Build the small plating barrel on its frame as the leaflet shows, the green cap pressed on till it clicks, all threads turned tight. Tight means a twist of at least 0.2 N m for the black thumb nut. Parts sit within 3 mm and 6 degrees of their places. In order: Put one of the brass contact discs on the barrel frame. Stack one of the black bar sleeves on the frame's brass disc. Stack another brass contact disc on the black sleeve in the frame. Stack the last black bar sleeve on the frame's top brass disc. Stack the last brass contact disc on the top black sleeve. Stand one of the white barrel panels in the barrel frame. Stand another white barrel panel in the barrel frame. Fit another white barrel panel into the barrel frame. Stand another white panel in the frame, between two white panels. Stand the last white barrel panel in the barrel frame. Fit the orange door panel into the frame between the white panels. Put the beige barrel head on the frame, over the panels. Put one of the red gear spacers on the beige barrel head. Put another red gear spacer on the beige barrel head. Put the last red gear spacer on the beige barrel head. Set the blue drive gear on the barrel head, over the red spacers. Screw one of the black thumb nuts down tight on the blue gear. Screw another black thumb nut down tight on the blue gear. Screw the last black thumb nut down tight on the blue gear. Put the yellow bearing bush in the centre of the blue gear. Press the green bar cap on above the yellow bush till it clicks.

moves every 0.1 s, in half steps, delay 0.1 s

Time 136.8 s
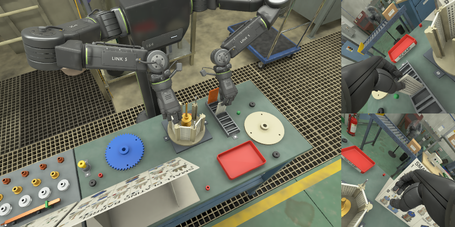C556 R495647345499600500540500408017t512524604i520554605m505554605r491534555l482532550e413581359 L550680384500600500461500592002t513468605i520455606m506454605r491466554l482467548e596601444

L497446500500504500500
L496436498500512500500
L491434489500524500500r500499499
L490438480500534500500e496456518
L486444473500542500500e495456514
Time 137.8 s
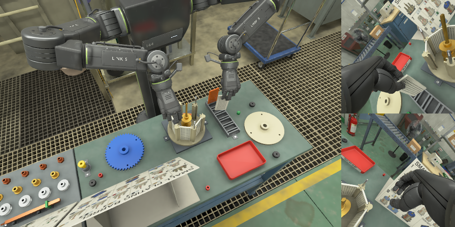C556 R495647345499600500540500408017t512524604i520554605m505554605r491534555l482532550e414580359 L546661377500600501495499600001t513468605i520455606m505454605r492465551l482467547e596588449

L475448461498550501500
L473448462498550501500e488484484
L472450464498550501500e488492481
L469450463498550501500
L466450466498550501500
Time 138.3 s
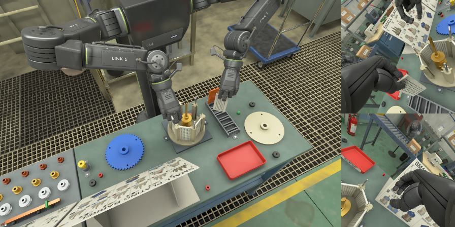C556 R495647345499600500540500408017t512524604i520554605m505554605r491534555l482532550e414580359 L541651369500600500529499596001t513468605i520455606m505454605r492465551l482467547e593582447

L462452467498550501500
L457454470500550500500
L452460477500550500500
L446470489498552501500
L441482502498552501500e488520464
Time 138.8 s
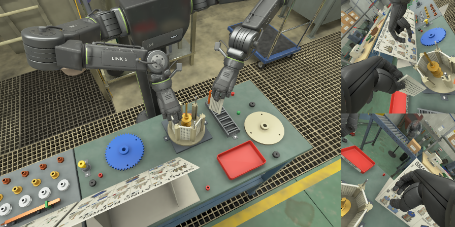C556 R495647345499600500540500408017t512524604i520554605m505554605r491534555l482532550e413580359 L534642362500600501559499581001t513468605i520455606m505454605r492465551l482467547e590583440

L445500520498550501500
R500498503 L450514533498550501500
L459524542500546500500
L468528540500544500500
L477526536500536500500
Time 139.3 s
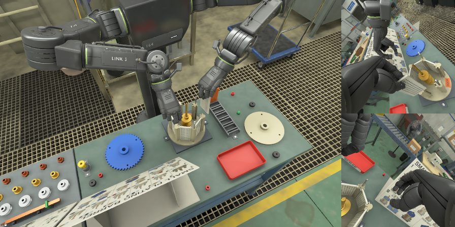C556 R495647345500600500540500408017t512524604i520554605m505554605r491534555l482532550e413580359 L523642366500600500584500554001t513468605i520455606m505454605r492465551l482467547e589590435

L483520531500528500500
L489512521500518500500
L494506512
hold
hold
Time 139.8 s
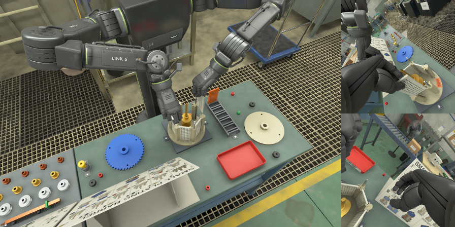C556 R495647345500600500540500408017t512524604i520554605m505554605r491534555l482532550e414580359 L520645370500600500592500540001t513468605i520455606m505454605r492465551l482467547e590593434

hold
L500500503498496504500
L501500504498492507500
L501500504496490508500
L501500504496488508500
L501502504e505496509
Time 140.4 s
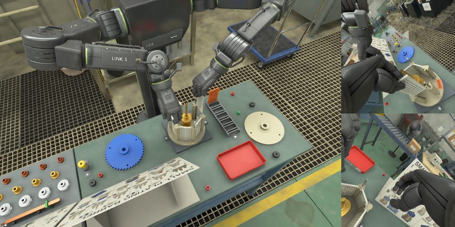C556 R495647345500600500540500408017t512524604i520554605m505554605r491534555l482532550e414580359 L520646370498600499591503542001t513468605i520455606m505454605r492465551l482467547e591593435

L501506502e502500503
L500508503e499500498
L498512501
L498514501
L500514503
